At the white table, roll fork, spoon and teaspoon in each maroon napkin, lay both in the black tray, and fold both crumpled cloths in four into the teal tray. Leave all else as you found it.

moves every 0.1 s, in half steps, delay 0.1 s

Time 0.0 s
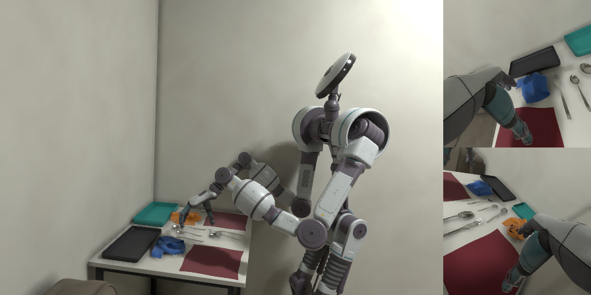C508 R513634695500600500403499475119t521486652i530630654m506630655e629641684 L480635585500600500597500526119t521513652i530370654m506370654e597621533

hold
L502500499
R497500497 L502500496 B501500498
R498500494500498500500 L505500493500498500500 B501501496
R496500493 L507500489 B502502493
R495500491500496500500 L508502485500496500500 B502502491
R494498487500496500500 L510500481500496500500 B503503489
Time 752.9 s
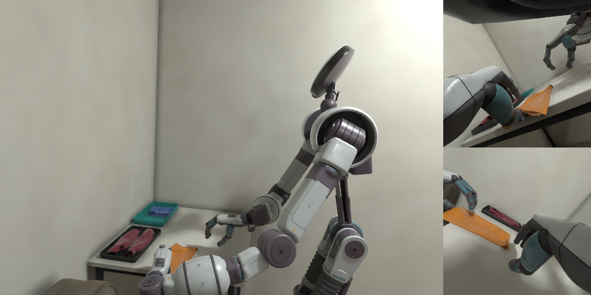C508 R501655586457589514415455528044t521526654i530590655m506590655e592626678 L451662539492559581506581442028t522468653i530420655m506419655e556620500

L500504497i500505500m500505500
L502506496t499494500i500505500m500505500
L500506494i500505500m500505500
Lt500495500i500505500m500505500e495500507
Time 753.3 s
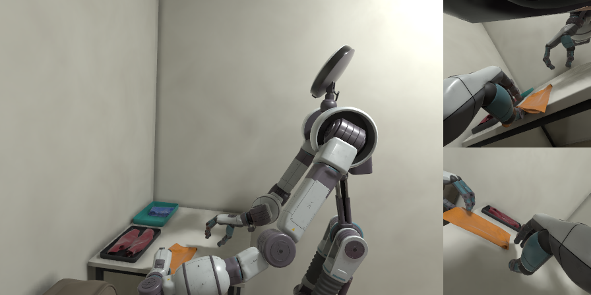C508 R500655586457589514415455528044t521526654i530590655m506590655e592626678 L451663539491559581506581442017t521462653i530425655m506425655e555619499

L500504497t500495500i500505500m500505500
L502504499t500495500i500504500m500504500
L500504497t500495500
Lt500498499i500502499
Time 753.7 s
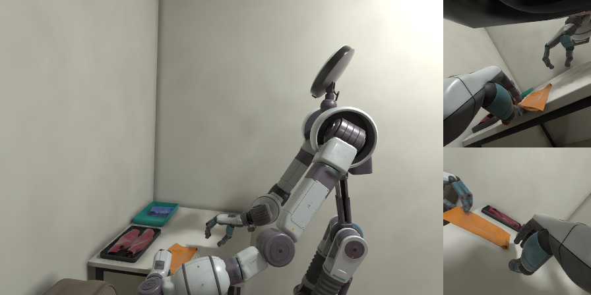C508 R500655586457589514415455528044t521526654i530590655m506590655e592626678 L451664538491559581506581442007t521457653i530430655m506430655e555619500

L500500500t500494498i500505499m500503499
Lt500499500i500501500m500502500
Lt500497501i500503501m500505500
Li500503500m500505500
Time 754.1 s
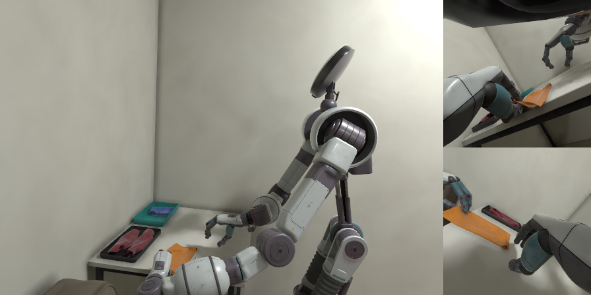C508 R500655586457589514415455528044t521526654i530590655m506590655e592626678 L451664538492559581506581442000t521454653i530433655m506433655e555619500

Lt500496500i500505500m500505500
Lt500494500i500506499m500505500
Lt500493499
Lt500496499m500501499
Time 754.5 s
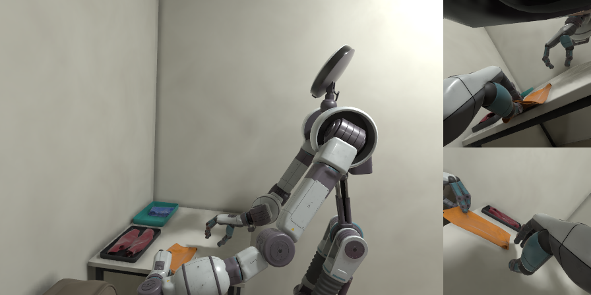C508 R500655586457589514415455528044t521526654i530590655m506590655e592626678 L451664538492559581506581442000t521453654i530435656m506438655e555619500

Lt501487496i499510497m501505498
Lt502478492i499516494m501508496
Lt503472489i499519492m501510495
Li499519492
hold
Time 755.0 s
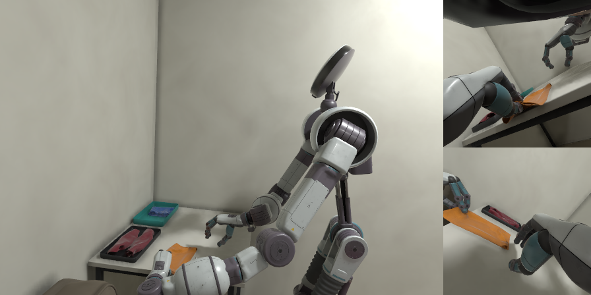C508 R500655586457589514415455528044t521526654i530590655m506590655e592626678 L451664538492559581506581442000t523452654i534437655m506439654e555619500

Li495517493
hold
hold
hold
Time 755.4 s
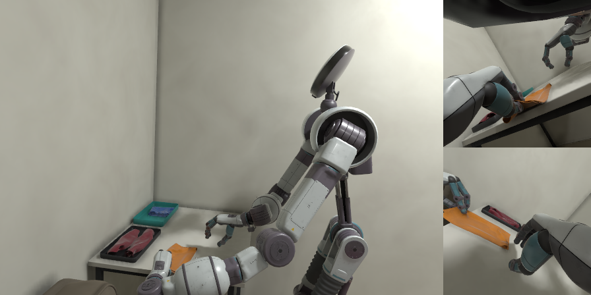C508 R500655586457589514415455528044t521526654i530590655m506590655e592626678 L451664538492559581506581442000t522452654i534437655m506440654e555619500

hold
L500494503496500501500
L501486507491500502500
L505478515488500502500
L507474520487500503500
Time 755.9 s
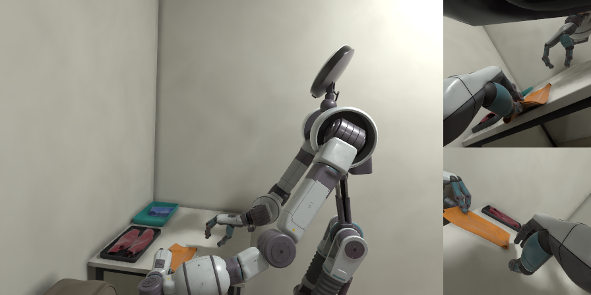C508 R500655586457589514415455528044t521526654i530590655m506590655e592626678 L451663539491562578505579438000t522452654i534437655m506440654e558621499

L506470526485500505500
L506468529483500504500
L507464533478500505500
L508460538477500507500
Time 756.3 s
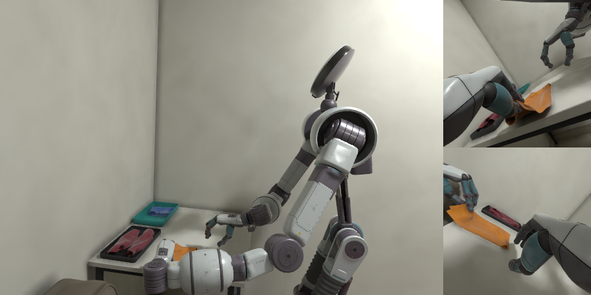C508 R500655586457589514415455528044t521526654i530590655m506590655e592626678 L453657544490571570503570429000t522452654i534437655m506440654e565624498

L512462545474500506500e524512498
L512470548472500508500
L512480551472500508500
L512488548472500508500
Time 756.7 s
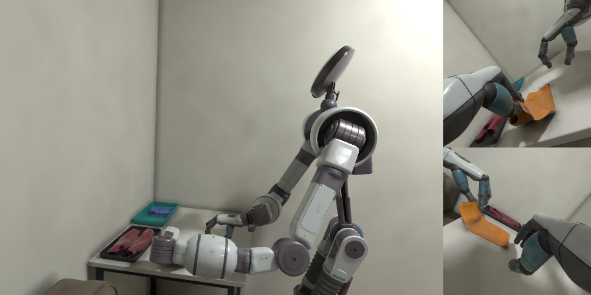C508 R501655586457589514415455528044t521526654i530590655m506590655e592626678 L455650554485584552500553415000t522452654i534437655m506440654e569626497

L512492548470500507500
L513496549470500507500
L513500552470500507500
L513508552470502507500e498504513
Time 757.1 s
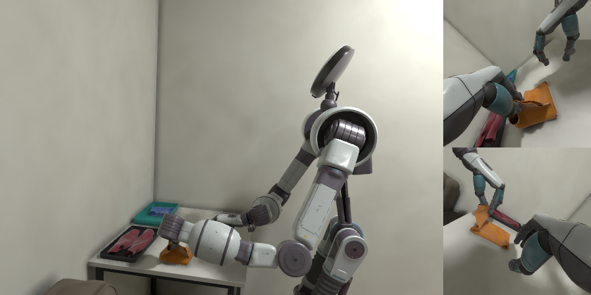C508 R500655586457589514415454528044t521526654i530590655m506590655e592626678 L457649562481592535498535407000t522452654i534437655m506440654e570626496

L510512552471502506500e494504518
L512516551472500508500
L510516546475500508500
L511516541478500505500
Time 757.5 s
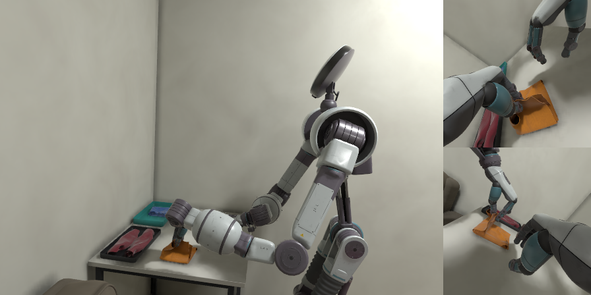C508 R500655586457589514415454528044t521526654i530590655m506590655e592626678 L459652572476596515496515401000t522452654i534437655m506440654e569627499

L508516538480500504500
L508516538480500504500
L509518535483500504500
L508516528485500505500m501507496
